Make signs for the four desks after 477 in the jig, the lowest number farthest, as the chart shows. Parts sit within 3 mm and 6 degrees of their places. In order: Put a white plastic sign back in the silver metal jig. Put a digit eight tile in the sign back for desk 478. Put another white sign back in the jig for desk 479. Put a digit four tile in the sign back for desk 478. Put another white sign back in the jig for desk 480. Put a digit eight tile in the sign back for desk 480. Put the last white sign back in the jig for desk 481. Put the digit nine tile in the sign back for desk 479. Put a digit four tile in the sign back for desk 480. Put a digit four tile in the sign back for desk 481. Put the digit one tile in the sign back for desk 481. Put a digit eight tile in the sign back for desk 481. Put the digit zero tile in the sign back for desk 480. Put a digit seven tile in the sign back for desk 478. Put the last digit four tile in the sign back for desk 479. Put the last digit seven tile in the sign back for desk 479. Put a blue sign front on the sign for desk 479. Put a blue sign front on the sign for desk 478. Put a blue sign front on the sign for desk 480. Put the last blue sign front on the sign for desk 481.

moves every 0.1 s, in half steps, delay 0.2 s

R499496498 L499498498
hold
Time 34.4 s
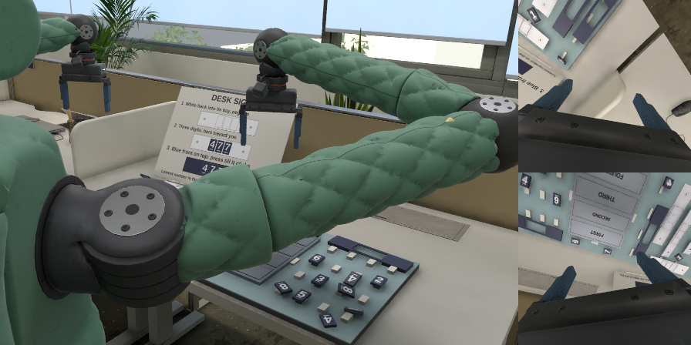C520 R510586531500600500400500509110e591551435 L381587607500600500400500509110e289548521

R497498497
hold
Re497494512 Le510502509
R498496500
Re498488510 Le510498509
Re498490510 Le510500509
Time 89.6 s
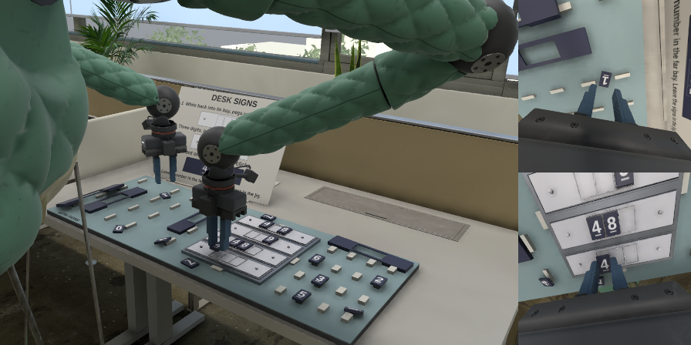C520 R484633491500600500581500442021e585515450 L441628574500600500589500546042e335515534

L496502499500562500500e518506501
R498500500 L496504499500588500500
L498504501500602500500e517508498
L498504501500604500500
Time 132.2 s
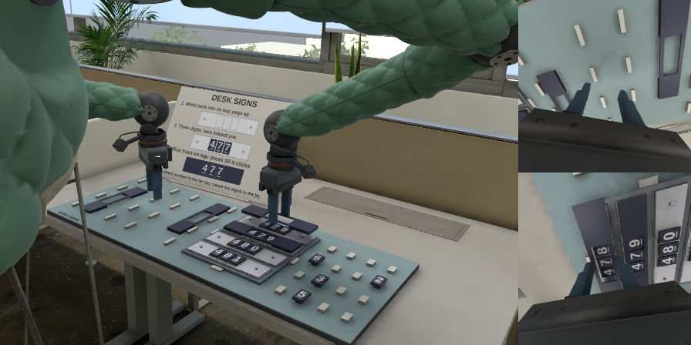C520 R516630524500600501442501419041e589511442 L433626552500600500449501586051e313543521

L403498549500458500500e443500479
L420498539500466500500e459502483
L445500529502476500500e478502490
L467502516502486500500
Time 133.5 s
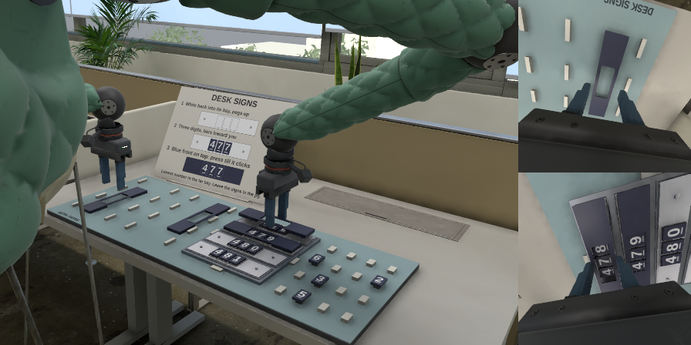C520 R516634524500600501442500418041e589512443 L408628565501600500420501559051e295543515

R498504500
R498500500500500500510
R499498498500500500506
hold
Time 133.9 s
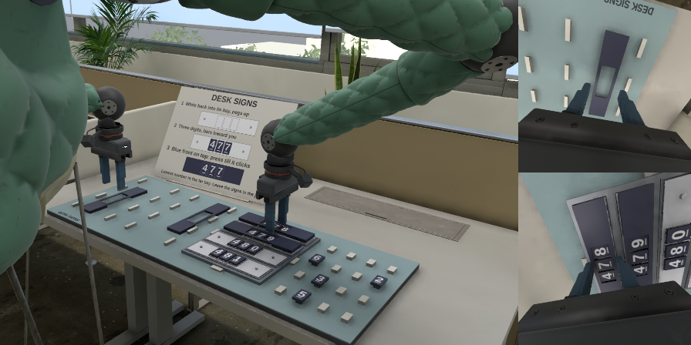C520 R516635524500600500442500418043e588513444 L408628565501600500420501560051e295543515

hold
hold
R496496499
R496494499
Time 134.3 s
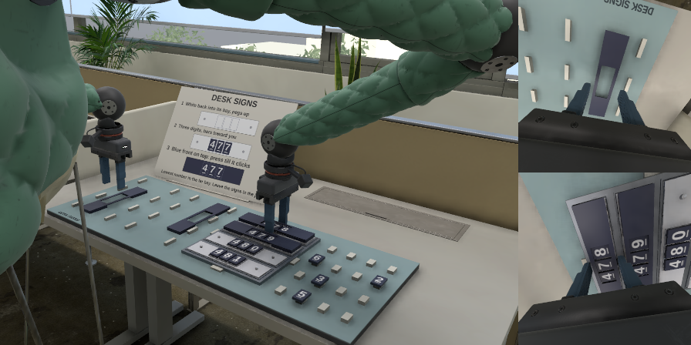C520 R516635524500600500442500418047e588513444 L408628565501600500420501560051e295543515

R498482500
R499472498
R499474498
R499486498498500500481e494494517
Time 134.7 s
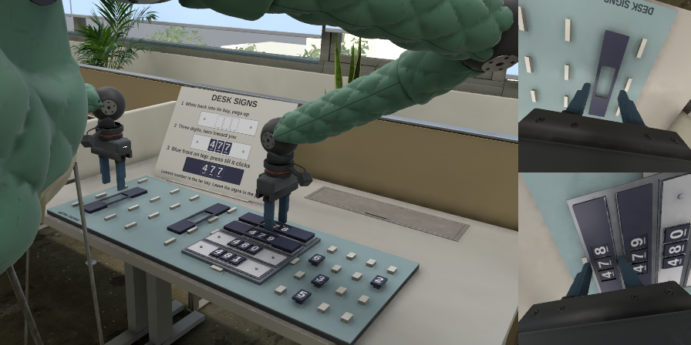C520 R516632524500600500442500418047e589512443 L408628566501600500420501560051e295543515

R499496498e494498517
R499502498
R499508498
R498508500
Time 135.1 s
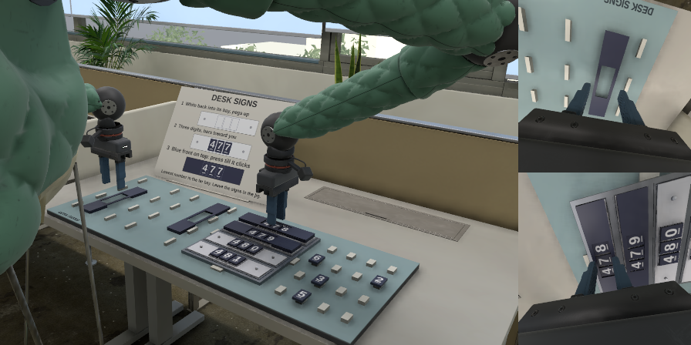C520 R516632524500600499442500418028e589511444 L408628565501600500420501560051e295543515

R497510497
R497510497
R499514498
R499520498
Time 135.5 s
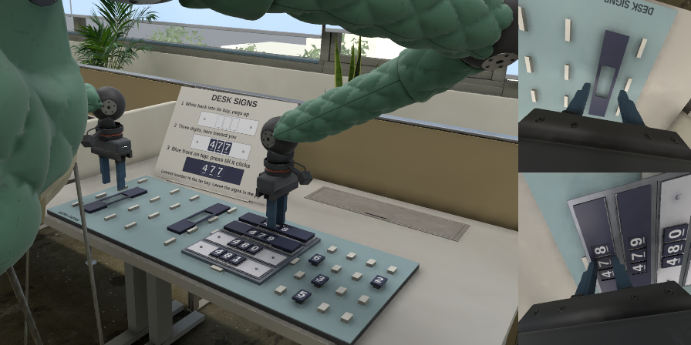C520 R515634524500600500442500418029e588512444 L408628565501600500420501560051e295543515

R499528498
R499534498
hold
hold
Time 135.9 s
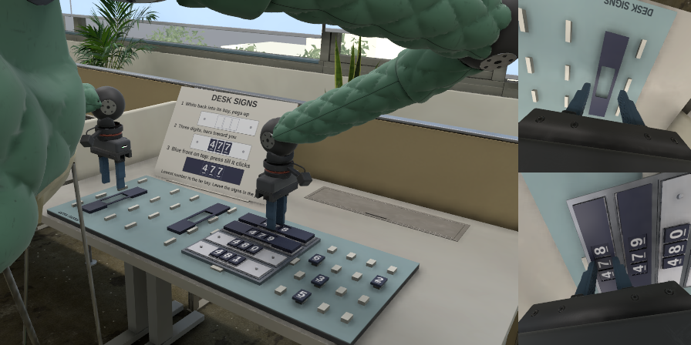C520 R515634524500600500442500418029e588513445 L408627565501600500420501560051e296543515

R499514498 L500526502500502502500
R499494498 L500550500
R499482498 L501550496
R499470498 L499528496
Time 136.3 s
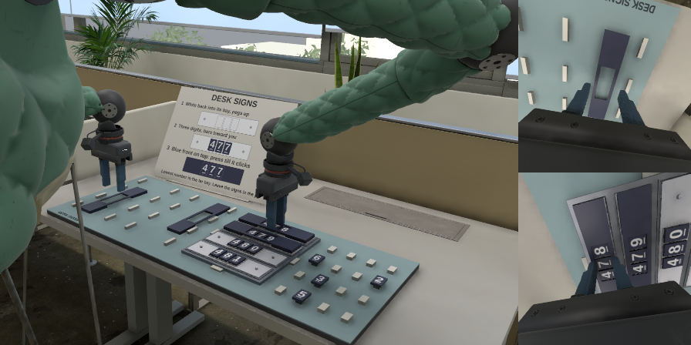C520 R516634524500600499442499418028e588513445 L409635566500600499420500560051e298546515

R497466495 L496510493
R496472493 L495502495
R497484495e495494513 L497500497502500500500
L500500500502500500486
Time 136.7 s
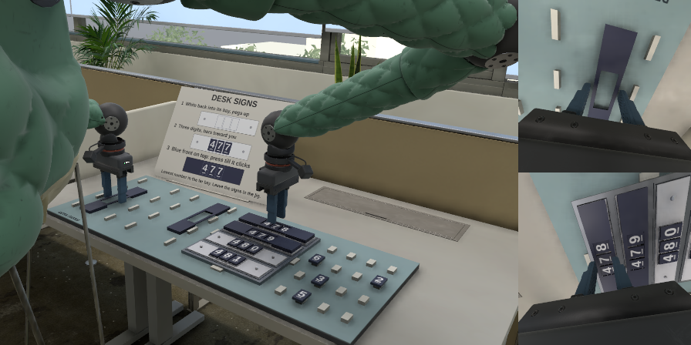C520 R515629524500600500442500418028e589511442 L408638565500600500420500560051e298548514

R500498502 L500500500
hold
hold
hold
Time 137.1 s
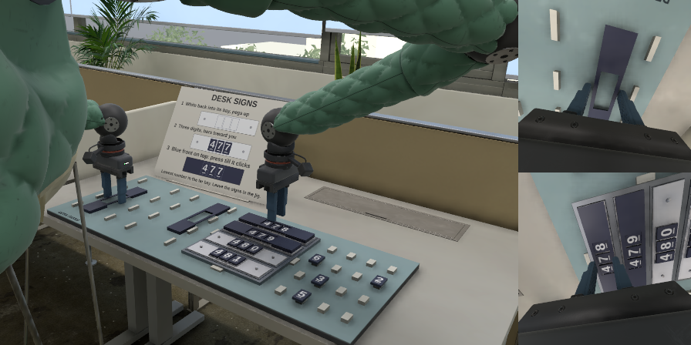C520 R516629524500600499442499418028e589510443 L409638565499600500420499560042e298548513

hold
R499484496500500500540 L499494498500500500493
R511418490500500500540 L499484498
R526360480500500500540 L501470496500502500504
R549382461500500500540 L514456487500508500500e511482513
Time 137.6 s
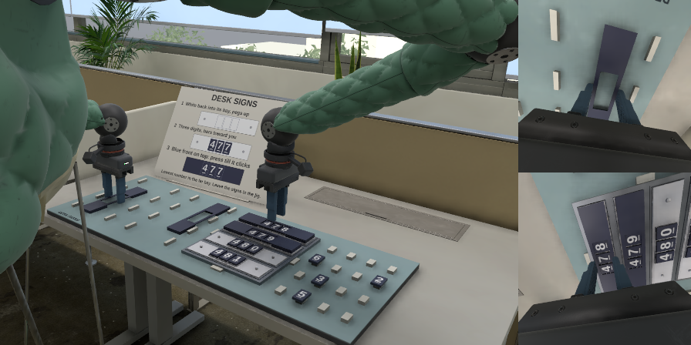C520 R516623523500600499442499418045e591507440 L409637565499600500420499560042e298547514

R568454443500500500540 L532452473500516500500e522482518
R582492438500500500527 L564454452500530500500e542488523
R584500439 L590464432500544500500e563496527
R583500441 L600480423498550500500e578502526
